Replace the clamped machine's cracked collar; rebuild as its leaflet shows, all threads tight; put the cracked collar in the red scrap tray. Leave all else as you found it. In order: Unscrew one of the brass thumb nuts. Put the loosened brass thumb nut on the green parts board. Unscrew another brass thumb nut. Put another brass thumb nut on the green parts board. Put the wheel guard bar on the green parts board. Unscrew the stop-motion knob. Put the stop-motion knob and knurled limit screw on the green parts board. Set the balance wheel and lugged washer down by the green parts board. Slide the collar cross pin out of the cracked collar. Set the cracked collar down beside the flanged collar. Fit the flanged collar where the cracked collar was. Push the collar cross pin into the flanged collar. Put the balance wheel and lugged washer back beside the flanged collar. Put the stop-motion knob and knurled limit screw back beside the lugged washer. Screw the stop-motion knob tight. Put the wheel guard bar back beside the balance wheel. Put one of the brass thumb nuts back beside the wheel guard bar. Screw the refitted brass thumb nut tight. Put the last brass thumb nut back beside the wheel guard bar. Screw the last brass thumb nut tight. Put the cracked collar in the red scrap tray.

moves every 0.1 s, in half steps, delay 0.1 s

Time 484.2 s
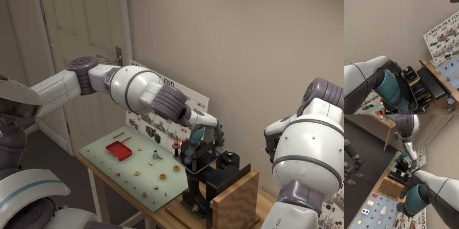C534 R566694475510599486443517580004t522540653i524576655m508554593e530671372 L515719527501600501426501433115t521511653i534376655m509374655e414682590

Lt500490502i500506501
Lm500505500
L500498500
L500494500
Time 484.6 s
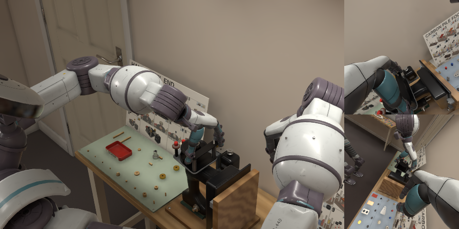C534 R566694475510599486443517580004t522540653i524576655m508554593e530671372 L515719527501600501426501433113t521510653i535377655m509375655e414682590

L500490500
L500490500
L500492500
L500494500
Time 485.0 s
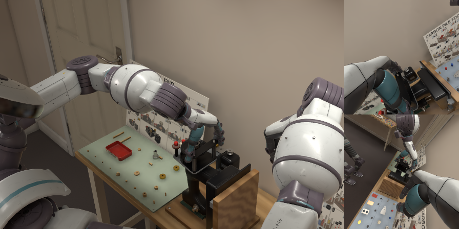C534 R566694475510599486443517580004t522540653i524576655m508554593e530671372 L515717527501600501426502433113t521510653i535377655m509375654e414682590

hold
hold
hold
L501492502e500488500
L500484500
